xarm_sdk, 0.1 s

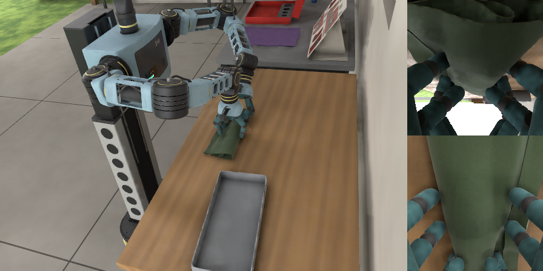R 398 -13 25, 0 1 -100, -100 0 0, 63, tips 18 -41 131, 19 39 131, -19 39 131, -19 -39 131. L 399 56 29, 0 -69 -72, 100 0 0, 41, tips 19 28 131, 19 -29 131, -19 -19 130, -19 19 130. Base. Camera 730 -938 797, -34 70 -62, 93 35 -11
right.set_servo_cartesian([397.8, -12.9, 25.2, -180.0, 0.3, -90.0])
right.set_gripper_position(483)
right.move_thumb(18.4, -40.7, 131.4)
right.move_index(18.6, 38.9, 130.9)
right.move_middle(-18.6, 38.8, 131.0)
right.move_ring(-18.6, -38.9, 130.9)
left.set_servo_cartesian([399.0, 56.3, 29.3, 179.9, 43.9, 90.1])
left.set_gripper_position(309)
left.move_thumb(18.8, 27.5, 131.4)
left.move_index(18.6, -29.3, 131.4)
left.move_middle(-18.6, -18.5, 129.6)
left.move_ring(-18.6, 18.6, 129.6)
base.move(0.0, 0.0, 0.0)

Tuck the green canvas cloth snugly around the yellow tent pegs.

right.set_servo_cartesian([397.6, -12.9, 19.7, -180.0, 0.3, -90.0])
right.set_gripper_position(442)
right.move_thumb(18.4, -38.4, 131.3)
right.move_index(18.6, 37.3, 130.9)
right.move_middle(-18.6, 37.1, 130.9)
right.move_ring(-18.6, -37.2, 130.8)
left.set_servo_cartesian([398.8, 56.3, 37.8, 179.9, 43.9, 90.1])
left.set_gripper_position(195)
left.move_thumb(18.8, 21.4, 129.7)
left.move_index(18.6, -17.8, 129.4)
left.move_middle(-18.6, -18.6, 129.4)
left.move_ring(-18.6, 18.6, 129.4)
base.move(-0.1, -0.1, 0.0)
